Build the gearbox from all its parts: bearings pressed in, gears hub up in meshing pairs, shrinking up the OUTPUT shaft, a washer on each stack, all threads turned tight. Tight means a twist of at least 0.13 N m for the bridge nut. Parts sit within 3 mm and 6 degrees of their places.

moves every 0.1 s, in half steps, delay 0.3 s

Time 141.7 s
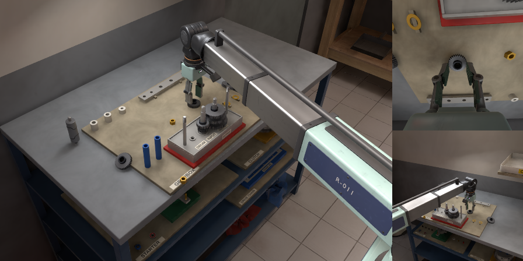C542 R499694510500600500433500426039e512637489

R500500500500500500473
hold
hold
hold
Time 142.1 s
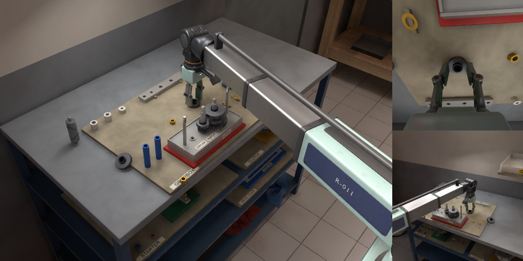C542 R499696510500600500433500426039e512639489

hold
hold
hold
hold
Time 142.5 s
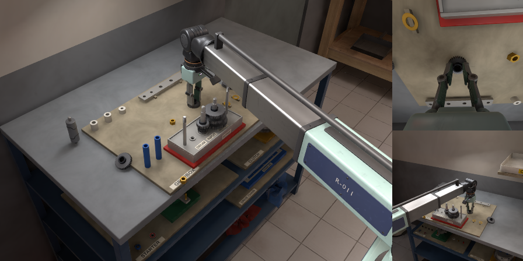C542 R499696510500600500433500426022e512639489

R498490499
R498474499
R500446496
R502418488
R506394469
R507384449
R510388423
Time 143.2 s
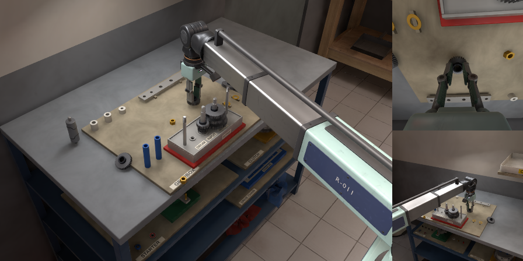C542 R499691510500600500433500426022e511636489

R512400402
R515416385
R518428375
R518436371
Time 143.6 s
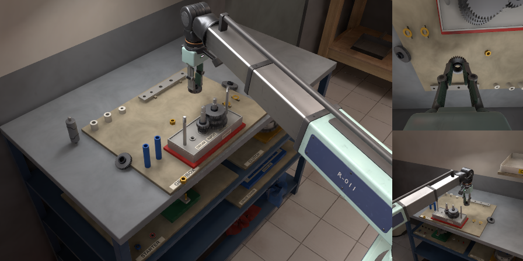C542 R500673502500600500433500426022e513621482

R517444368
R517456377
R515470392
R511494426
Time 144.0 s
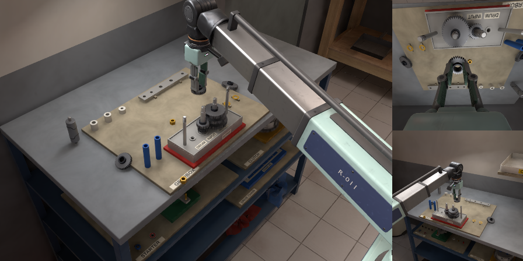C542 R502661482500600500433500426022e516610464

R505512457
R501516482
hold
hold
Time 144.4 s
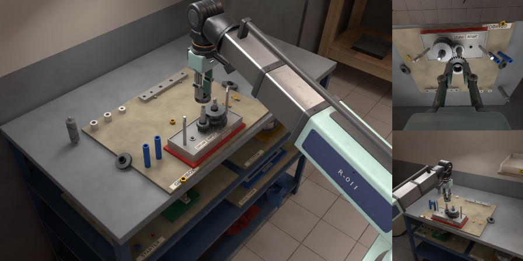C542 R505657466500600500433500426022e519606447

hold
hold
hold
hold
hold
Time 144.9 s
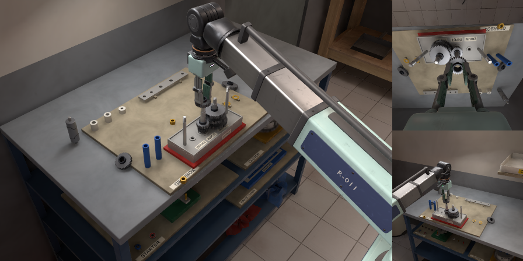C542 R505659464500600500433500426022e519608445

hold
R502510501500506500500
R503520499500512500500
R503534499
R501546498
R500560500
R500568500
R500560500
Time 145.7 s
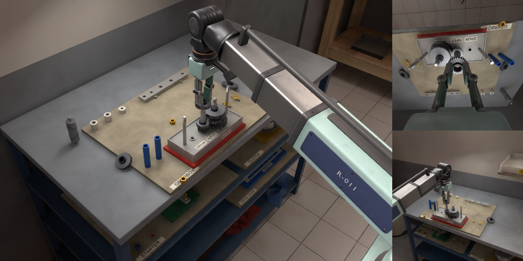C542 R505662464500600500429500429022e520610445

R500544500
R500526500
hold
hold
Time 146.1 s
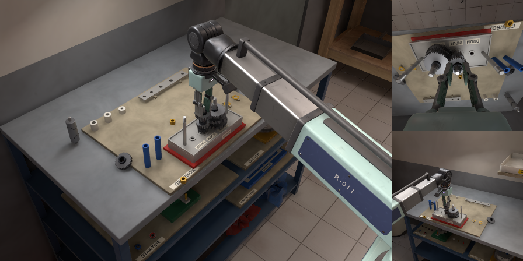C542 R505672464500600500429500430022e520618444

hold
hold
R500500500500500500514
hold
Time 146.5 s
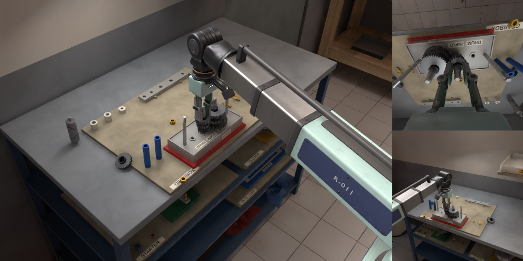C542 R505675464500600500429500430022e520621444

hold
hold
R500494500
R500484500
R501462503
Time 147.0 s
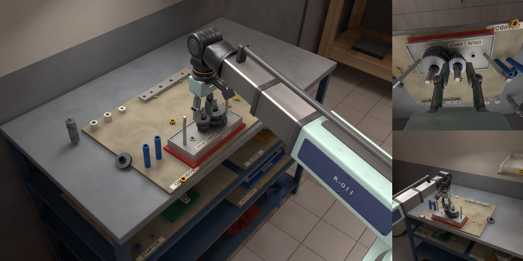C542 R505675464500600500429500430036e520621444

R502436505
R508426527499500502500
R517436561496500503500
R524462595494500506500
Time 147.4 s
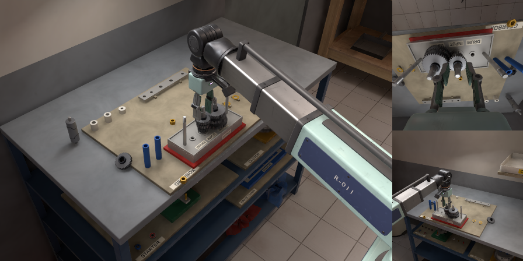C542 R505672464500600500429500430036e520619444

R529496618492498507500
R532518629491498509500
R532532634491498509500
R534536634490498510500
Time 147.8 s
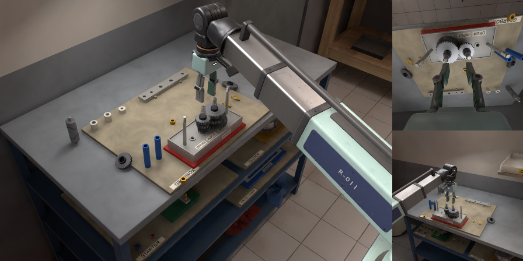C542 R508662474498600498429497430036e522611452

R534538634488496509500
R534540634487496511500
R535540633487496511500
R539542630489498512500
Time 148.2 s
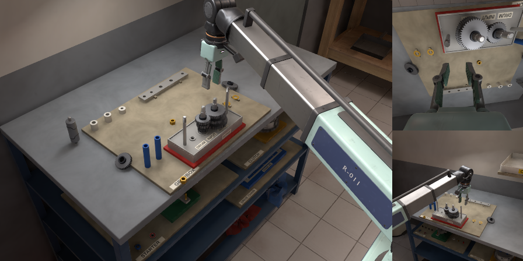C542 R513667496493599492430489429036e527613475

R546548625489498512500
R554556618490498510500
R562564609490498510500
R567568595491498509500
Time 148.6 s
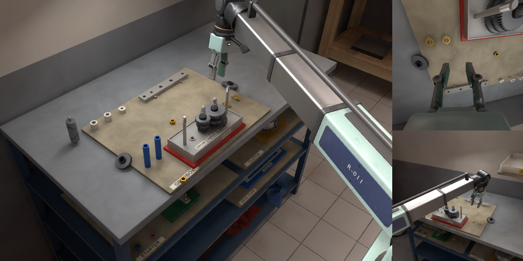C542 R518674517487598484433479429036e534620500

R564566583493498508500
R556556565495498504500
R541540547
R526526528499500502500
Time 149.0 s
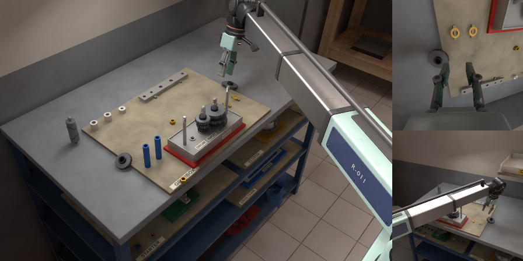C542 R528684534481596478435471430036e545629521

hold
R506504506
hold
hold
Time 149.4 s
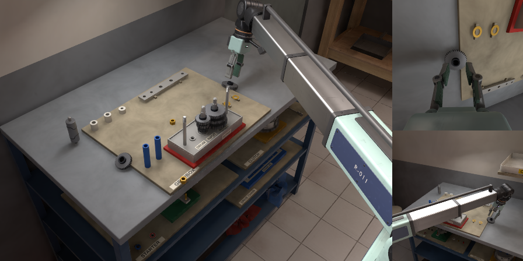C542 R535690542480595477436469430036e552636530

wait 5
R495514497503500499500
R491526495504500500500
R488538493
R490538493
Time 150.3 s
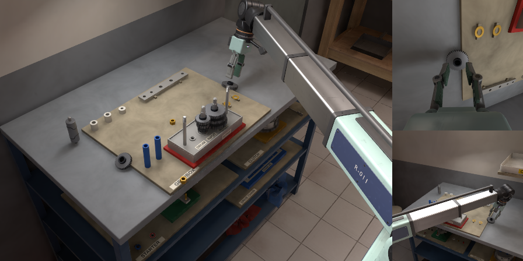C542 R535690542479595477436469430036e553637531

R494530494
hold
hold
hold
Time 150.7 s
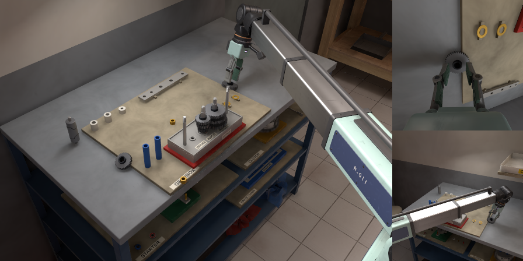C542 R534695541479595479436470429036e552641529

R500500500500500500476
hold
hold
hold
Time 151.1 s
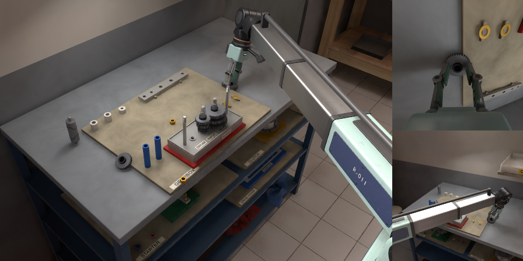C542 R533697541479595479436470429036e551643529

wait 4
R500488500
R501470503
R501438503
R502408501
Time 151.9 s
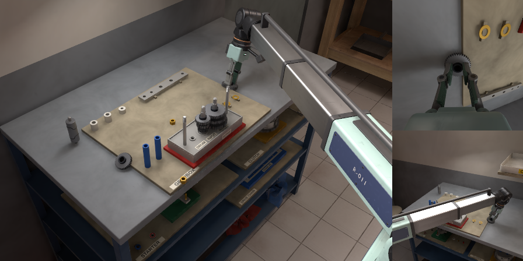C542 R533697541479596479436470429022e551643529

R499380490
R494364474
R483374443504500497500
R475394411507500492500
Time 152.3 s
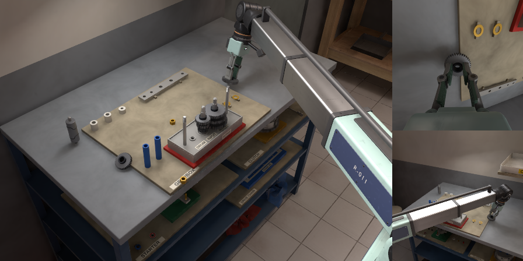C542 R533690541480596479436470429022e551636529

R467422384510500490500
R461442367511500488500
R460456360514500487500
R456460358515500485500
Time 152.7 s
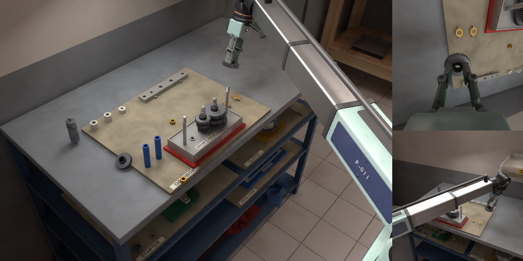C542 R531670534481596480435473429022e549618521

R459460357515500485500
R459460357515500485500
R459460357514500487500
R458464359514500487500
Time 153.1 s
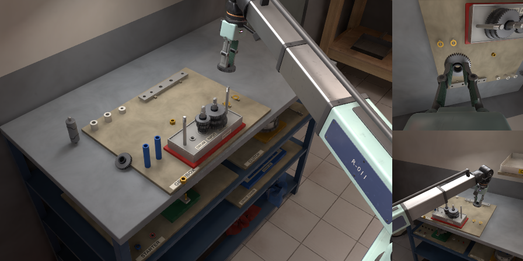C542 R525661512488599488434483427022e541609496

R461484370510500490500
R467506389508500493500
R478524427505500496500
R490532460
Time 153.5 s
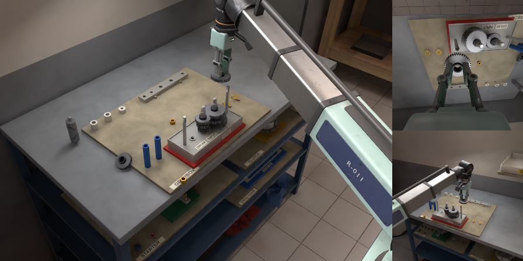C542 R518655489496600496433494426022e532604470

R495524484
R498514495
hold
hold
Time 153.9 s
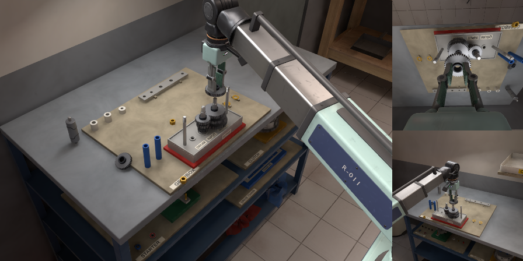C542 R514657475500600500433500426022e527606454

hold
hold
hold
hold
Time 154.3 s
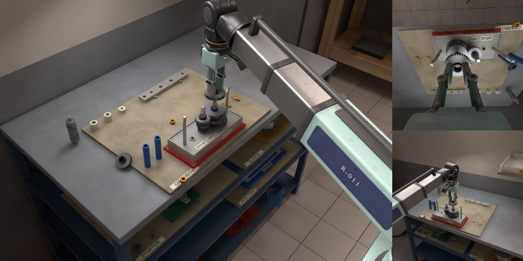C542 R514659474500600500433500426022e527608453

hold
R502508501
R502516501502500501500
R502526501
R500532500
R500540500
R500546500
R500542500
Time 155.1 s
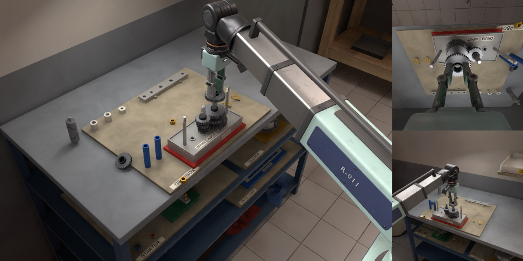C542 R514661474499600500433500426022e527610453

R500532500
hold
hold
hold
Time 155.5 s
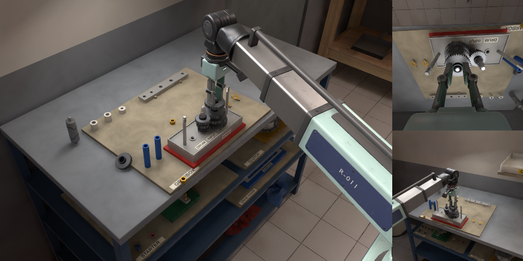C542 R514668474499600501433500426022e527616453

hold
R500500500500500500514
hold
hold
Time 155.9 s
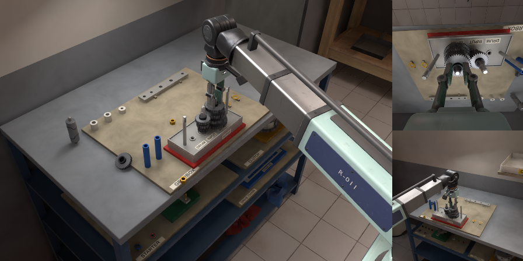C542 R514671474499600501433500426022e527618453

hold
R500498500
R500488500
R498472499
R484446491
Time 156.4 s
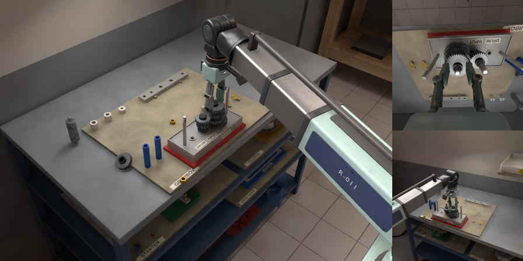C542 R514671474499600501433500426036e527618453

R465432481501500498500
R429446464506500494500
R399478447511500488500
R377508438516500484500
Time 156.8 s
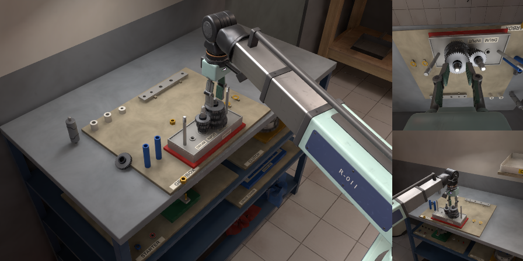C542 R513667474499600501433500426036e527614453

R368526433518500483500
R366532432521500482500
R366534432522500480500
R366536432523500478500
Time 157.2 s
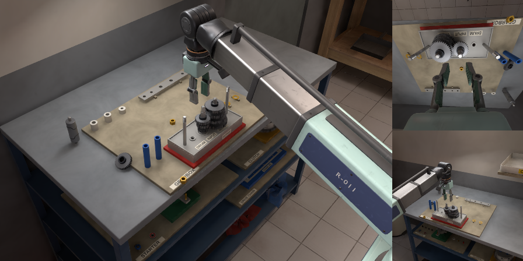C542 R500661467505600505433507426036e512610445

R366534432522500480500
R366536432522500480500
R366536432519500481500
R368546433518500483500
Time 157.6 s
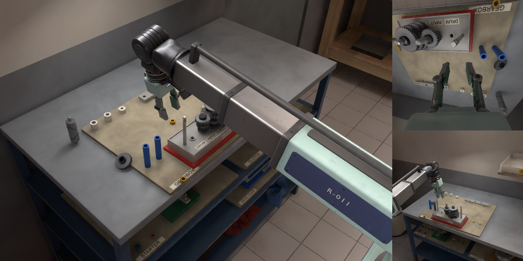C542 R478666456516597517434523428036e488615430

R378558436515500485500
R402576449512500491500
R431590463
R460582478
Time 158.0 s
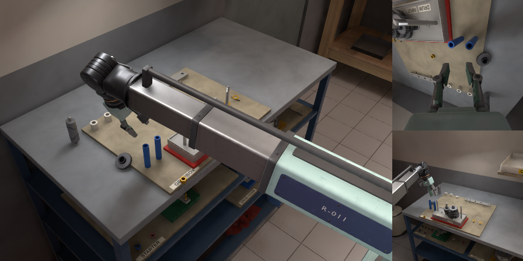C542 R457673445526592528438539432036e463623416

R479564489
R493538496500500500500
hold
hold
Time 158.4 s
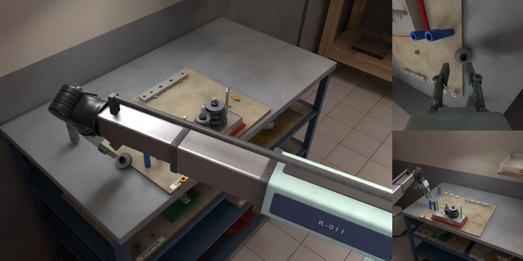C542 R443685439530589533440545434036e448635408

hold
hold
hold
hold
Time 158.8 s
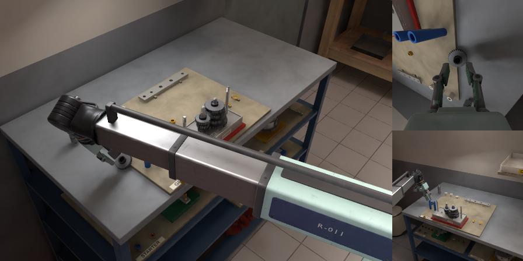C542 R442690438531589533440545434036e447639408

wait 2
R502506501
R505514503
R510526507497500501500
R515534510
R514532512
R510526507
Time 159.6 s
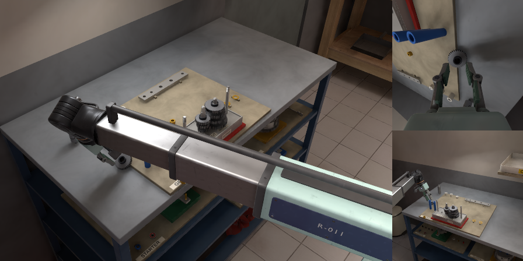C542 R443691438530589533440545434036e448640408

R504516505
hold
hold
hold
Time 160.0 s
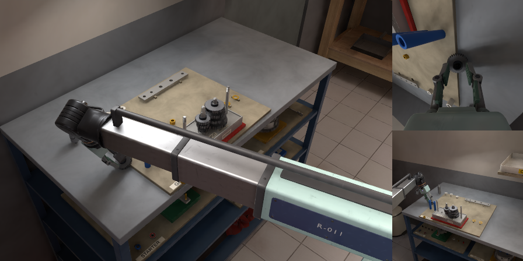C542 R445696440530590532440544434036e450644410

R500500500500500500476
hold
hold
hold
hold
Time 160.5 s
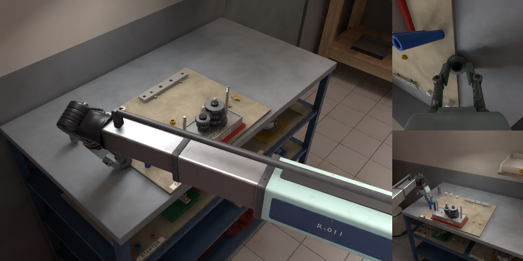C542 R445697440530590532440544434036e450645410

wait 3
R499488497
R497472496
R497442496
R498412499
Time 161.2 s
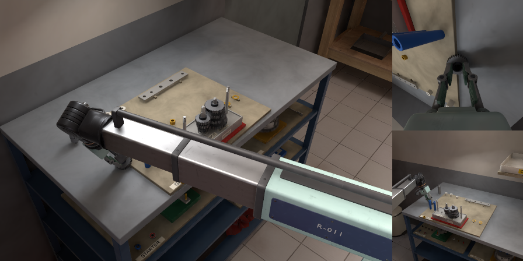C542 R445697440530590532440544434022e450645410

R504382502
R515366506
R542368516496500503500
R569382528493500508500
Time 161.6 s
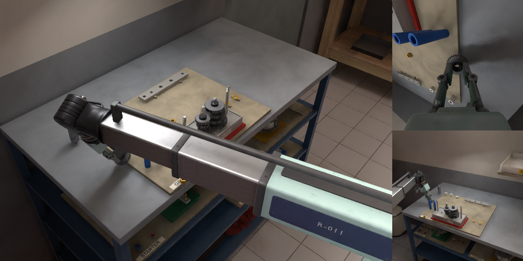C542 R445690440530590532439544434022e450639410

R599410540486500513500
R617434548482500517500
R629454552478500520500
R634462555476500523500
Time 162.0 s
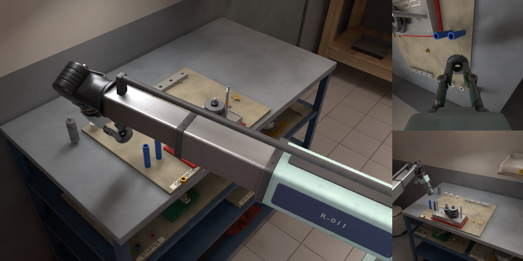C542 R450669442529591531439542433022e455620412

R636466556476500523500
R637466554476500523500
R635466553476500523500
R633470552477500522500
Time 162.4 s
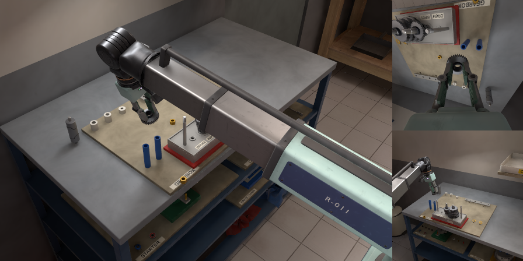C542 R469660450518596520435527429022e478610424

R621490550482500517500
R602510542486500513500
R567528527
R537534516
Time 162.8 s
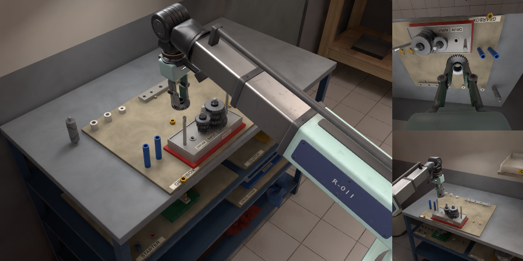C542 R491655459505600506433508426022e505604437

R513526505
hold
hold
hold
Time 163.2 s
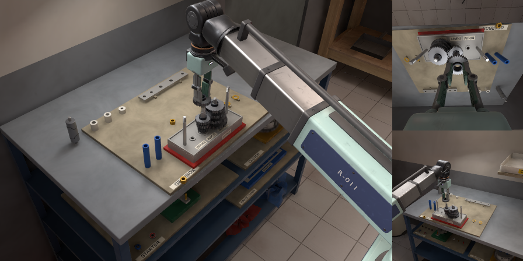C542 R504657464499600500433500426022e519606444

hold
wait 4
R502508501498500499500
R501516503
R501526503
